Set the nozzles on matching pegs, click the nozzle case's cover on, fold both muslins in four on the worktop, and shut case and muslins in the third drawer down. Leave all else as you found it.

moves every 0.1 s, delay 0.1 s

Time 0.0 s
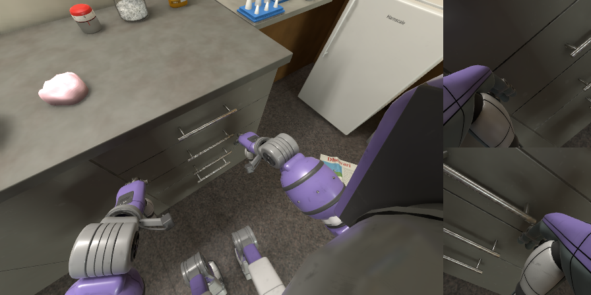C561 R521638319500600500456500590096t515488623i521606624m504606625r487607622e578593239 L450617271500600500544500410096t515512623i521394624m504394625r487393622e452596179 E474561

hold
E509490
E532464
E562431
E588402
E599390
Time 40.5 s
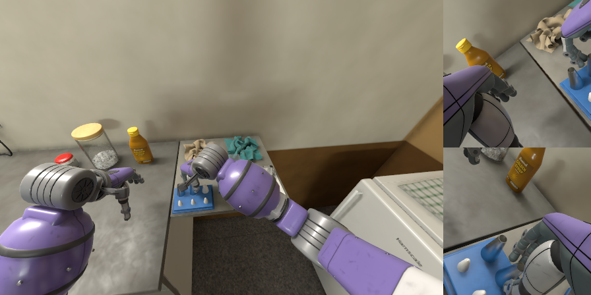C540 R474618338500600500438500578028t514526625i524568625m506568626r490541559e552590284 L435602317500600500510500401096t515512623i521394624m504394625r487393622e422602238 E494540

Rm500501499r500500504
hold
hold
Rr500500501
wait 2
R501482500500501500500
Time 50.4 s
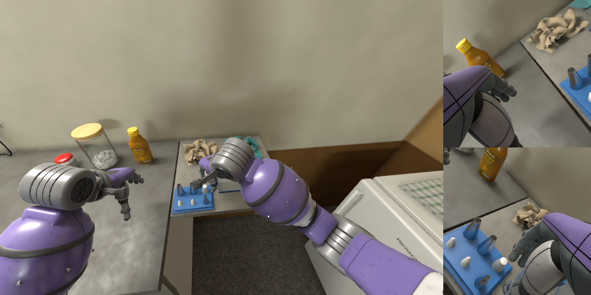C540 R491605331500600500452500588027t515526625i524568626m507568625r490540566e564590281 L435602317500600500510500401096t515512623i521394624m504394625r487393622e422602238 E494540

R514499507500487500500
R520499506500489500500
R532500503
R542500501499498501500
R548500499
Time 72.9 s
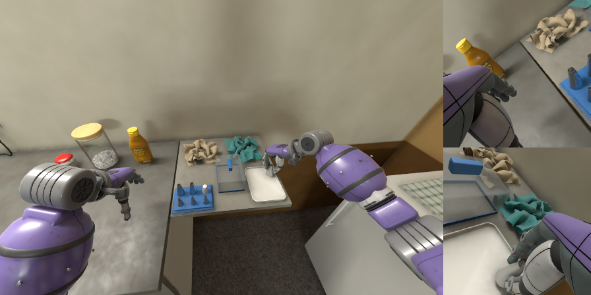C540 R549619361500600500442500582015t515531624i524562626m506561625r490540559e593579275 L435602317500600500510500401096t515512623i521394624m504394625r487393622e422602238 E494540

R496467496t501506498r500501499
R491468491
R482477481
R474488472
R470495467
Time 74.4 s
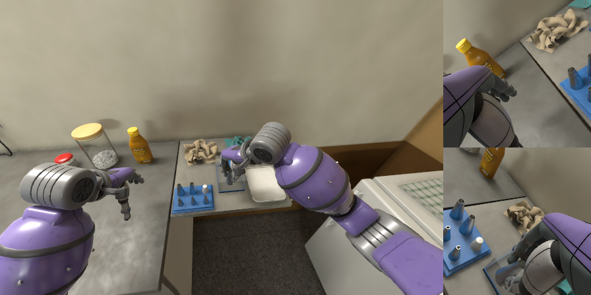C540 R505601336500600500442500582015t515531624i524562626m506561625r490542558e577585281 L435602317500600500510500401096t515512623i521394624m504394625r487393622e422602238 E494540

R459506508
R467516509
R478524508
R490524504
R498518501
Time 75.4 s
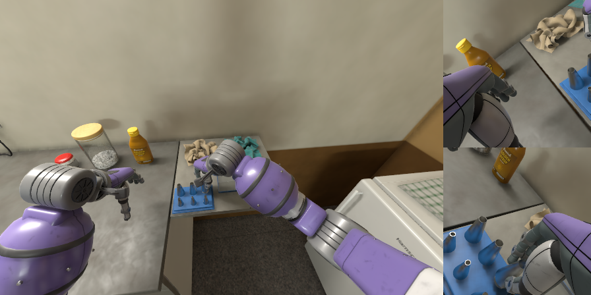C540 R485616339500600500442500582015t515531624i524562626m506561625r490542558e561590283 L435602317500600500510500401096t515512623i521394624m504394625r487393622e422602238 E494540

R500506499t501504499
Rt500501500i500499500m500499500
Rt500499500i500501500m500501500
Rt500499500i500502500m500502500
Rt500498500i500502500m500503500
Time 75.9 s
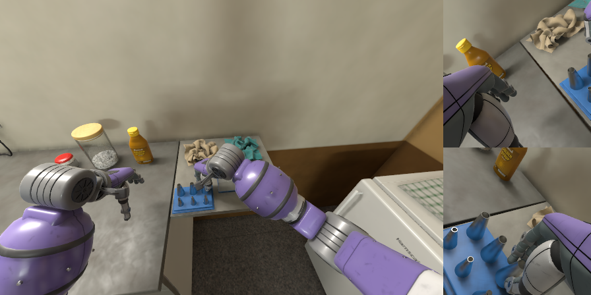C540 R485618339500600500442500582017t515530624i524563626m506561626r490542558e561590282 L435602317500600500510500401096t515512623i521394624m504394625r487393622e422602238 E494540

Rt500498500i500503500m500503500
Rt500495500i500506500m500507500r500499503
Ri500505500r500499505
Rr500499506
Rr500499505
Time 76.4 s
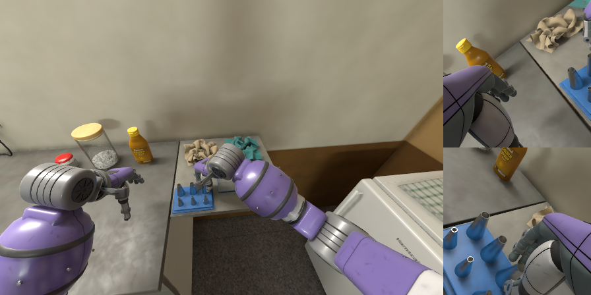C540 R485618339500600500442500582028t515526624i524569626m506568626r490541560e561590282 L435602317500600500510500401096t515512623i521394624m504394625r487393622e422602238 E494540

hold
Rr500500502
hold
hold
R501482500
R501466501500498500500
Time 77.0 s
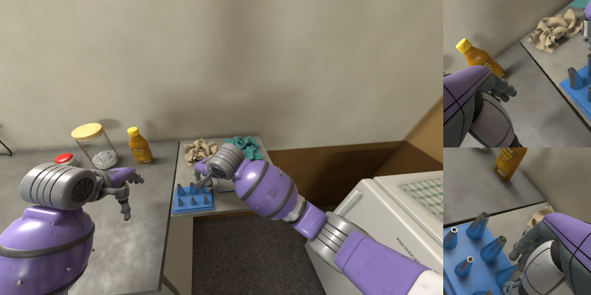C540 R485617339500600500442500582030t515525624i524570626m506570626r490540566e561590282 L435602317500600500510500401096t515512623i521394624m504394625r487393622e422602238 E494540

R504468503500494500500
R508480505500489500500
R512486507500486500500
R514489508500484500500
R513493509500483500500
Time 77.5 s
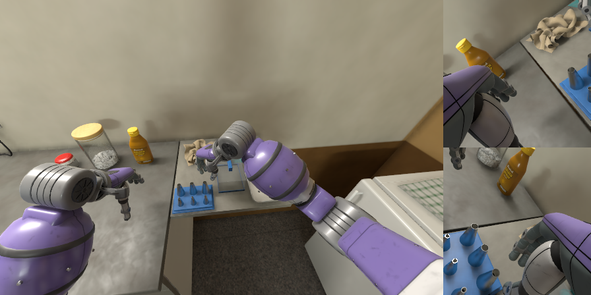C540 R489604341500600500429500570030t515525624i524570626m506570626r490540566e564584287 L435602317500600500510500401096t515512623i521394624m504394625r487393622e422602238 E494540

R513497511500483500500t500499501
R512499511500483500500
R513500511500484500500t500499500m500501500
R512499512500484500500
R512500512500483500500i500501500
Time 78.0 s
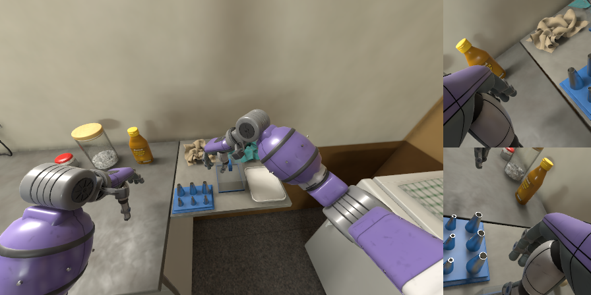C540 R495602347500600500411500545031t515524625i524570626m506570626r490540566e569579291 L435602317500600500510500401096t515512623i521394624m504394625r487393622e422602238 E494540

R512501511500483500500
R512501511500483500500t500499500
R512500511500484500500
R512500511500484499500m500501500
R512501511500483499500
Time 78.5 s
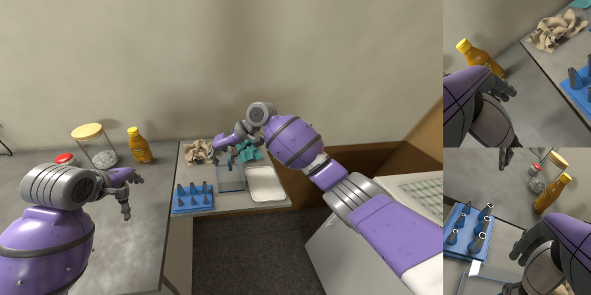C540 R502603353500600500401500516033t515523624i524571626m506571626r490540566e569573295 L435602317500600500510500401096t515512623i521394624m504394625r487393622e422602238 E494540

R511502511500483500500
R510506509500485500500
R508511507500489500500
R505515504500494500500
R502515502
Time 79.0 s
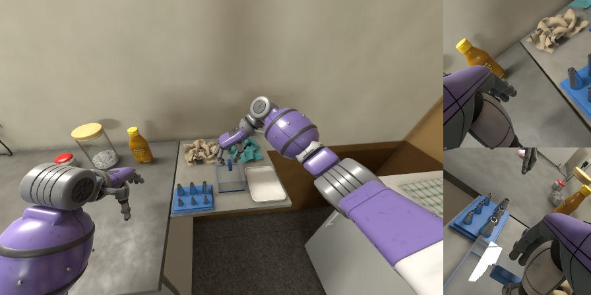C540 R507606358499600500401499490033t515523624i524571626m506571626r490540566e564567300 L435602317500600500510500401096t515512623i521394624m504394625r487393622e422602238 E494540

R500514500
R500510500
R500506500
hold
hold
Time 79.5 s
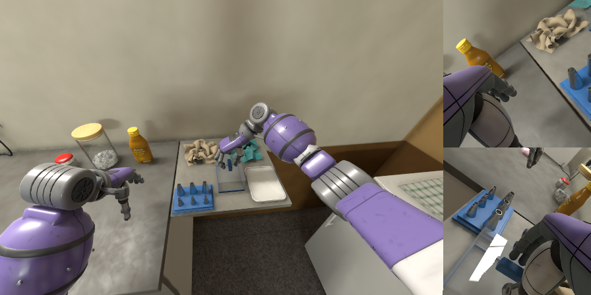C540 R507611358500600500401500489033t515523624i524571626m506571626r490540566e563569299 L435602317500600500510500401096t515512623i521394624m504394625r487393622e422602238 E494540

Rt500503500i500496500m500497500
Rt500505500i500494500m500494500
Ri500493500
Rt500505500i500492499m500494500
Rt500504500i499491499m500494500
Rt500504500i499491499m500494500
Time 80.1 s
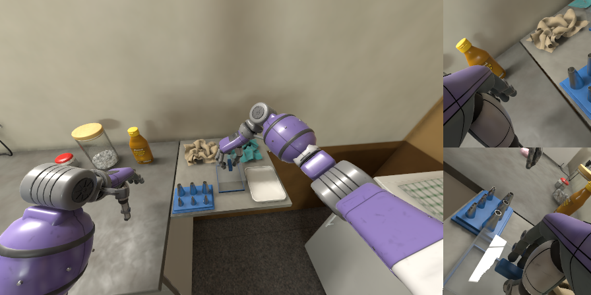C540 R507611358499600500401499489020t515529624i524563626m506563626r490540566e563569299 L435602317500600500510500401096t515512623i521394624m504394625r487393622e423602238 E494540

Rt500504500i500494500m500494500
Rt500504500i500495500m500494500
Rt500505500i500500499m500499500
Rt500506500m500500499
Rt501507498i499495499m499496498
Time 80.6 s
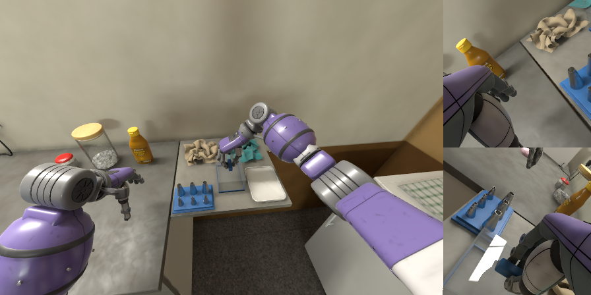C540 R507611358500600500401500489012t515532625i524559625m507559626r490540566e563569299 L435602317500600500510500401096t515512623i521394624m504394625r487393622e423602238 E494540

Rt502517494i498488497m499489495r500500498
Rt503526488i497482494m499483492r500500497
Rt504529487i497482493m499483492
Rt504530487r500500497
Rr500500497
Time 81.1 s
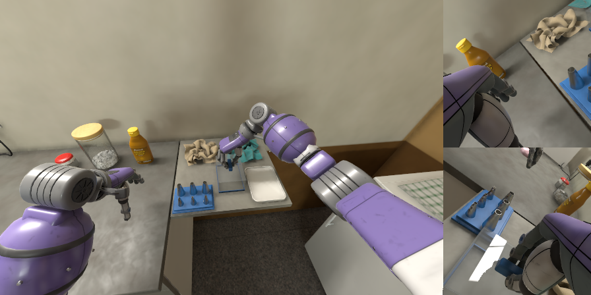C540 R507611358499600500401499489008t515534624i525556625m507557625r490540563e563569299 L435602317500600500510500401096t515512623i521394624m504394625r487393622e423602238 E494540

hold
Rr500500497
hold
hold
R501497500r500501498
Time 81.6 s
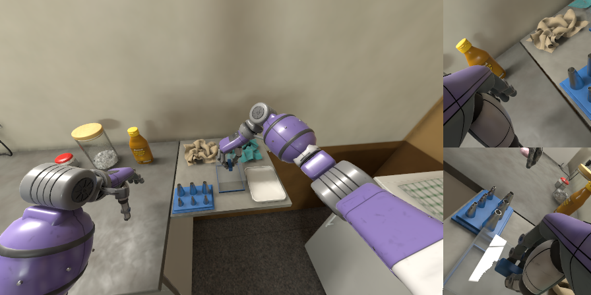C540 R507611358499600500401499489008t515533624i525556625m506557625r490541558e563569299 L435602317500600500510500401096t515512623i521394624m504394625r487393622e423602238 E494540

R501490499
R500481500
R500475500r500501499
R500467500
R499463499500501500500
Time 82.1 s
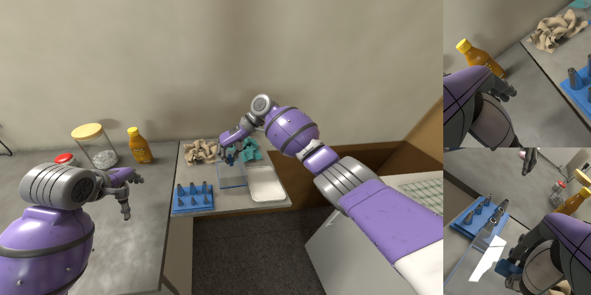C540 R507600358500600500401500489008t515533624i525556625m506557625r490542556e564565301 L435602317500600500510500401096t515512623i521394624m504394625r487393622e422602238 E494540

R496470497500505500500
R493480494500509500500
R490490492500513500500
R488494491500515500500
R488496490500515500500e508506494
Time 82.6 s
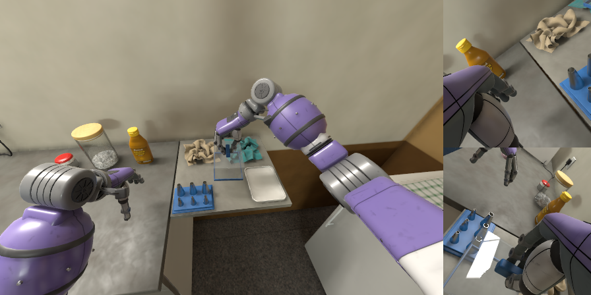C540 R503590355500600500400500508008t515533624i525556625m506557625r490542556e567566300 L435602317500600500510500401096t515512623i521394624m504394625r487393622e422602238 E494540

R488496490500515500500
R487496490499516500500
R488497490499516501500
R487498490500516501500
R487499490500516500500
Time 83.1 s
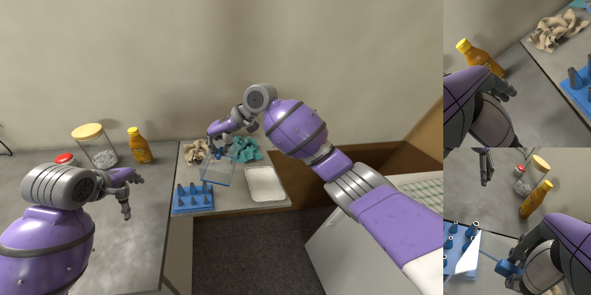C540 R497588350500600500406500533008t515533624i525556625m506557625r490542556e569568298 L435602317500600500510500401096t515512623i521394624m504394625r487393622e423602238 E494540

R486500490500516500500
R486500490500516500500
R487499490500516500500
R487499490500516500500
R486500490500515500500
